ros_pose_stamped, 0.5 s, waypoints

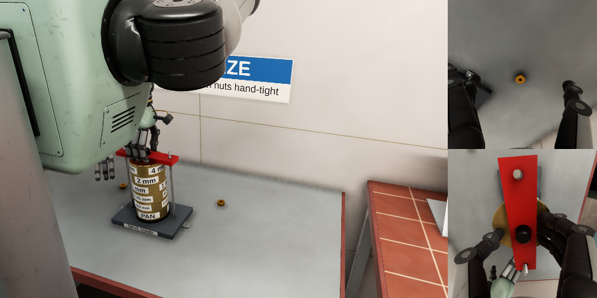R 370 50 243, -2 0 -100, -100 0 2, 55, tips 0 -38 146, 23 35 146, 0 35 146, -23 35 146. L 461 286 104, -1 1 -100, 83 56 0, 126, tips 0 76 145, 23 -99 132, 0 -74 146, -23 -102 129. Base. Camera -329 -433 650, 85 29 -43, 33 -94 1
right_pose: {position: {x: 0.3701, y: 0.0497, z: 0.2428}, orientation: {x: 0.708, y: -0.706, z: -0.005, w: 0.007}}
right_gripper: {position: 0.0553}
right_thumb: {thumb_x: 0.0000, thumb_y: -0.0382, thumb_z: 0.1455}
right_index: {index_x: 0.0230, index_y: 0.0349, index_z: 0.1464}
right_middle: {middle_x: 0.0000, middle_y: 0.0348, middle_z: 0.1463}
right_ring: {ring_x: -0.0230, ring_y: 0.0347, ring_z: 0.1462}
left_pose: {position: {x: 0.4607, y: 0.2859, z: 0.1037}, orientation: {x: -0.468, y: -0.884, z: -0.004, w: 0.006}}
left_gripper: {position: 0.1261}
left_thumb: {thumb_x: 0.0000, thumb_y: 0.0756, thumb_z: 0.1448}
left_index: {index_x: 0.0230, index_y: -0.0990, index_z: 0.1323}
left_middle: {middle_x: 0.0000, middle_y: -0.0743, middle_z: 0.1464}
left_ring: {ring_x: -0.0230, ring_y: -0.1022, ring_z: 0.1293}
base: {forward: 0.0000, left: 0.0000, turn_left: 0.000}

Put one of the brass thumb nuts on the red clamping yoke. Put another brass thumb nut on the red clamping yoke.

right_pose: {position: {x: 0.3699, y: 0.0498, z: 0.2624}, orientation: {x: 0.708, y: -0.707, z: -0.006, w: 0.010}}
right_gripper: {position: 0.0546}
right_thumb: {thumb_x: 0.0000, thumb_y: -0.0372, thumb_z: 0.1445}
right_middle: {middle_x: 0.0000, middle_y: 0.0356, middle_z: 0.1463}
right_ring: {ring_x: -0.0230, ring_y: 0.0355, ring_z: 0.1462}
left_pose: {position: {x: 0.4607, y: 0.2860, z: 0.1039}, orientation: {x: -0.468, y: -0.884, z: -0.004, w: 0.007}}
left_thumb: {thumb_x: 0.0000, thumb_y: 0.0755, thumb_z: 0.1449}
left_index: {index_x: 0.0230, index_y: -0.1012, index_z: 0.1311}
left_middle: {middle_x: 0.0000, middle_y: -0.0742, middle_z: 0.1465}
left_ring: {ring_x: -0.0230, ring_y: -0.1019, ring_z: 0.1297}
base: {forward: 0.0001, left: 0.0000, turn_left: 0.000}
